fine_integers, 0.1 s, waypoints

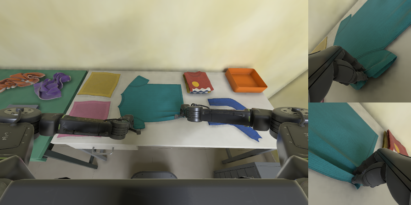R 486 -177 795, -1 0 -100, 100 -3 -1, 0, tips 14 33 106, 19 44 106, 5 43 106, -11 38 103, -23 40 92. L 408 130 807, 0 0 -100, -100 2 0, 0, tips 13 -34 106, 18 -45 106, 2 -41 107, -11 -38 103, -23 -40 92. Base. Head 0 54. Camera 126 0 1430, 58 0 -81, 0 -100 0
48580,-17660,79541,-22467,-21882,69,0,1352,3270,10578,1863,4443,10622,532,4344,10573,-1051,3850,10261,-2288,4023,9177,40772,13033,80703,21936,-22430,-6,0,1295,-3369,10559,1786,-4462,10623,249,-4081,10650,-1055,-3801,10260,-2314,-3960,9211,0,0,0,-16,9483

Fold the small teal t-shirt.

49521,-17684,81141,-22501,-22000,77,0,1911,7601,7777,1434,1874,9172,403,3138,9866,-1049,3876,10257,-2273,4094,9175,44769,12961,86343,21934,-22444,-7,42,1866,-7658,7802,1532,-1929,9288,510,-2689,9834,-1052,-3843,10256,-2311,-3997,9208,58,-22,2,11,9426
